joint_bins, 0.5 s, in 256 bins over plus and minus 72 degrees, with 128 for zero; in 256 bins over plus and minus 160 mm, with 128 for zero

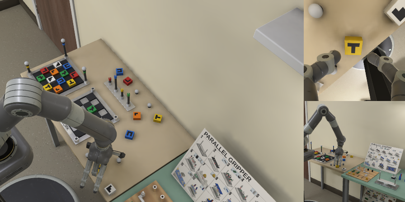R joints 62 30 27 125 -33 44 116, 368 -237 63, -11 9 -99, -83 -55 4, 50, tips 0 -38 176, 30 125 157, 0 35 178, -30 122 159. Torso joints 755. Base. Camera 18 -880 1476, 43 43 -79, 75 -66 5

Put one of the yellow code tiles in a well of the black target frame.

123 135 122 128 126 120 135 52 128 139 128 128 128 128 128 118 128 128 127 129 128 128 128 128
